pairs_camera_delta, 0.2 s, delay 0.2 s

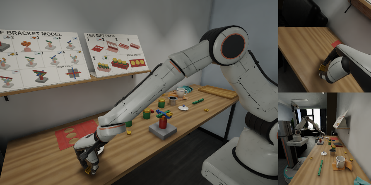R -218 331 594, -1 94 33, -86 -18 48, 11, tips 21 42 177, 22 86 178, 9 62 105, -14 57 94, -30 56 84. Base. Camera 536, -1 -94 -34

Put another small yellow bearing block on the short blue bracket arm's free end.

position x=+0 y=-25 z=-10 grip=-11 thumb thumb_x=+2 thumb_y=+13 thumb_z=-3 index index_x=+2 index_y=-11 index_z=-3 middle middle_x=+0 middle_y=-1 middle_z=-9 ring ring_x=+0 ring_y=+0 ring_z=-7 little little_x=+1 little_y=+1 little_z=-7 | base forward=+0 left=+0 turn_left=+0.0
